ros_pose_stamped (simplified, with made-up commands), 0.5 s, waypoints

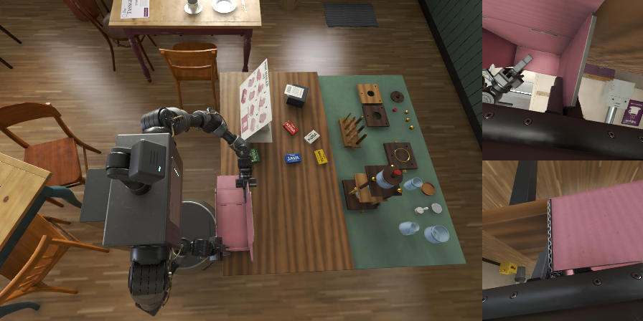R 306 -165 821, 59 -3 -81, -2 100 -5, 24. L 418 79 850, 0 -95 -32, 100 0 0, 3. Base. Camera 308 -255 2249, 6 38 -92, 100 -6 4
right_pose: {position: {x: 0.3060, y: -0.1655, z: 0.8212}, orientation: {x: -0.016, y: 0.951, z: -0.021, w: 0.308}}
right_gripper: {position: 0.0239}
left_pose: {position: {x: 0.4176, y: 0.0792, z: 0.8500}, orientation: {x: 0.577, y: 0.574, z: -0.411, w: 0.411}}
left_gripper: {position: 0.0026}
base: {forward: 0.0000, left: 0.0000, turn_left: 0.000}

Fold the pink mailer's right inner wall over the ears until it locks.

right_pose: {position: {x: 0.3313, y: -0.1662, z: 0.8285}, orientation: {x: -0.020, y: 0.945, z: -0.037, w: 0.323}}
right_gripper: {position: 0.0238}
left_pose: {position: {x: 0.4161, y: 0.0782, z: 0.8466}, orientation: {x: 0.577, y: 0.574, z: -0.412, w: 0.409}}
left_gripper: {position: 0.0002}
